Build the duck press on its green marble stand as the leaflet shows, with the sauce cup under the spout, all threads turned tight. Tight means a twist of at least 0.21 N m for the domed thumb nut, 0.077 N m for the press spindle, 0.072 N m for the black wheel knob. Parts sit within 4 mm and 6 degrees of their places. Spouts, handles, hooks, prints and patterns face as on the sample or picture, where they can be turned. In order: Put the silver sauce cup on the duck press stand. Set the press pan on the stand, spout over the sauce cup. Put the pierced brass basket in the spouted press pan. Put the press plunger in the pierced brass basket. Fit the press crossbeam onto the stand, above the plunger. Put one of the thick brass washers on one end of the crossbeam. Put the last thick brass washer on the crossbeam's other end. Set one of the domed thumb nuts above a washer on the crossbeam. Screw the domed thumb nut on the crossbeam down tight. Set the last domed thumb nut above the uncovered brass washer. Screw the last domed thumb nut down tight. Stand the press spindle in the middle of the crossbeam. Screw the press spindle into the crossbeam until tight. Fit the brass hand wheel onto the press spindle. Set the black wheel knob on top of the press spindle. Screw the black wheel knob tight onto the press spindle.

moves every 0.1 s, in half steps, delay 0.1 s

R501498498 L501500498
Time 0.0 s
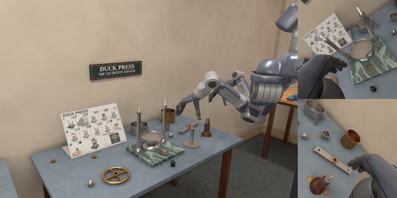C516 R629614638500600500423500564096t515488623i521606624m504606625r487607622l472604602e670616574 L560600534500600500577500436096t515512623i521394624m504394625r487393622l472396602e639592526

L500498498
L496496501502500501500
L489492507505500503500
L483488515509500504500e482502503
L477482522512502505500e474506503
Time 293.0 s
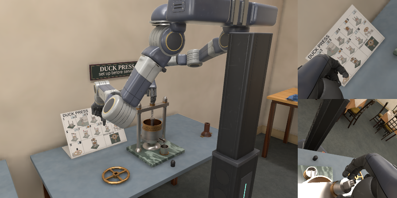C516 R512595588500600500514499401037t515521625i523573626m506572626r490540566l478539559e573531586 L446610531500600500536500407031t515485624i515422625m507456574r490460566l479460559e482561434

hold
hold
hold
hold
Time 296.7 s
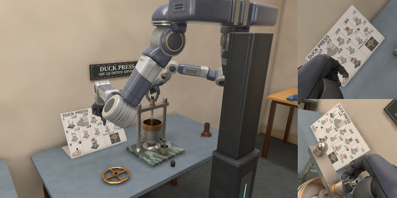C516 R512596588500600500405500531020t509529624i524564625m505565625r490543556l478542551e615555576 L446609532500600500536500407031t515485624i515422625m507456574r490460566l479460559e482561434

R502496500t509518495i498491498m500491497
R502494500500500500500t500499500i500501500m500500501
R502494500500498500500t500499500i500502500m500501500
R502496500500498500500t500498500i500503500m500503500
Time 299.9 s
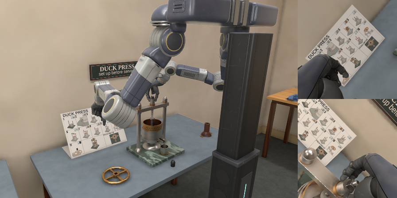C516 R512595587499600500421500562018t504531622i525560625m505567625r490541557l478541552e610561570 L446609532500600500536500407031t515485624i515422625m507456574r490460566l479460559e482561434

Rt525535483i495483493r500501499l500501499
Rt520529489i496486495m501483493
R504498501500500500500t509511498i498495499m500493498
R505496503500498500500t500499500i501500500m500501500r500500501l500499501
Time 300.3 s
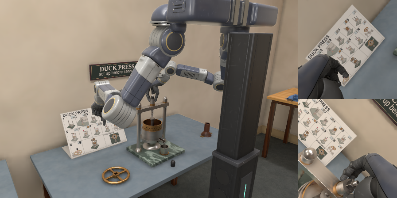C516 R511595587500600500421500561018t504530622i525560625m505567625r490542556l478542551e610561570 L446610531500600500536500407031t515485624i515422625m507456574r490460566l479460559e482561434

R505496503501496498500t500498500i500502500m499502500
R505496505t500497500i500503500m500503500
R505496505500496500500t500497500i500504500m499503500
R505494505500494500500t505489501i499512500m500510500r500499502l500500502
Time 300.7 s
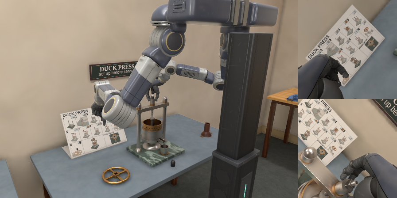C516 R512595587500600500420500559024t504527623i526564625m505569626r490542557l478541552e610560571 L446609531500600500536500407031t515485624i515422625m507456574r490460566l479460559e482561434

R505486503500494500500t508489501i499515499m501509500r500499504l501498503
R501474498500492500500t508492501i498512499m502504499l501499505
R501458496500486500500t506497501i499504500m501500500e499474527
R501442496500480500500m501499500r500500502l500500503e501466535
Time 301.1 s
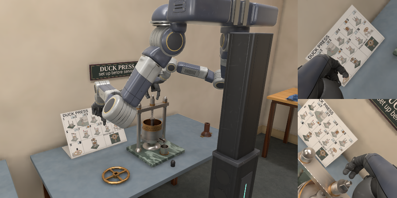C516 R512592588500600500417500555046t511517624i525578625m505579625r490541561l478539555e611559573 L446609532500600500536500407031t515485624i515422625m507456574r490460566l479460559e482561434

R502444500500482500500e498470532
R502454500500486500500t501500500r500500502l500500502
R504474499500492500500r500500502
hold
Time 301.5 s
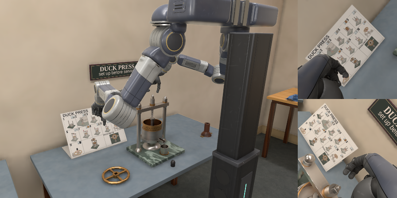C516 R512580588500600500410500543046t514516624i524578625m506578625r490541563l478539559e611553580 L446610532500600500536500407031t515485624i515422625m507456574r490460566l479460559e482561434

R501498498r500500502
hold
hold
Rr500500501 Lt500502501i501497501m499500503
Lt500510502i503488502m499497520
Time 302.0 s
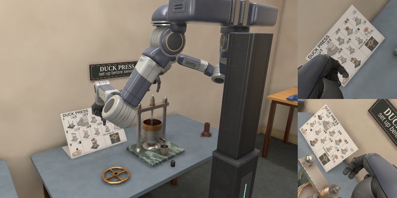C516 R512579588500600500410500543047t514516624i524578625m506578625r490541565l478540559e611552580 L446609531500600500536500407031t515485624i515422625m507456574r490460566l479460559e482561434

Lt500519501i505480501m498480541
Lt500523498i507481499m500447545
Lt500517497i506485497m500447529
Lm502459510
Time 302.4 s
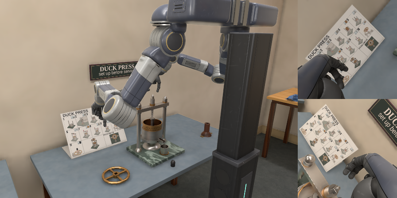C516 R512580588500600500410500543047t514516624i524578625m506578625r491541566l478540559e611552580 L446609532500600500536500407069t515503625i520402626m504436616r490460566l479460559e482561434

Lm501481500
hold
hold
R501480498500504500500 L502516493500508500500t500494501i500502501m500503500
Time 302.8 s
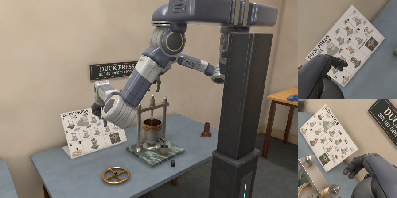C516 R512580588500600500410500543047t514516624i524578625m506578625r491541566l478540559e611552580 L446609532500600500536500407096t515512623i523394624m506395626r490460566l479460559e482561434

R506460500500508500500 L506538484500518500500t500484501i500511501m500512500
R531458515500512500500 L518560475500524500500t500484501i500511501m500513500
R558466535500512500500e542490502 L530576465500524500500t500487500i500512500m500512500
R577478550500510500500 L540584461500524500500i501511500m500512500
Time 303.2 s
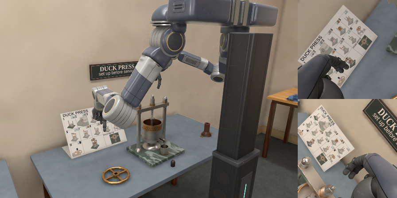C516 R514573589501600500412500548047t515516624i524578625m506578625r491541566l478540559e611550581 L447618529501600499525499403079t515498624i523404626m506404625r490460566l479460559e483561432

R587488556500506500500 L543588460500526500500t500493500i500512500m500512500
R589496558500506500500 L543590460500526500500t500490500i500502500m500502500
R585496557500506500500e561500474 L541590460500524500500t501476497i499506500m500506499r500500498l500500498
R573496550500504500500e550494479 L538592461500524500500t500497500i500502500m500502500r500501500l500501500
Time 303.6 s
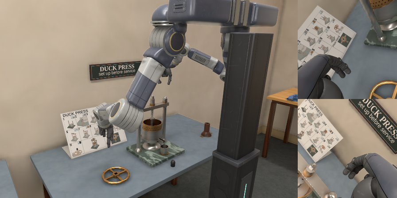C516 R532570602500600500415500553047t515516624i524578625m506578625r491541566l478540559e625551577 L456637520501600499506499400057t515489624i523416626m506417625r490460566l479460559e488563428

R560498540500504500500e539496482 L535592466500522502500t501488498i500511499m500511498r500500498l500500499
R545498530 L525584475500516502500t500512502i501501500m500500501r500500501l500500501
R530498519500502500500 L515572486500510500500t500509501
R515498509 L508554492
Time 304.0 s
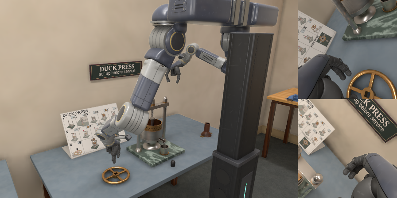C516 R546570611500600500417500556047t515516624i524578625m506578625r491541566l478540559e634550573 L464657513500600500491500400039t515477624i523423625m506423624r490460565l478461558e493567432

L505536497
L501518498
hold
hold
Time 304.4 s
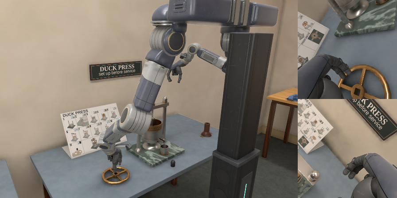C516 R547570613500600500417500556047t515516624i524578625m506578625r491541566l478540559e635550572 L465666513501600499489500401053t515487625i524419626m506419626r490460566l478461559e495570437

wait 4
R500500498
hold
hold
hold
L498514500
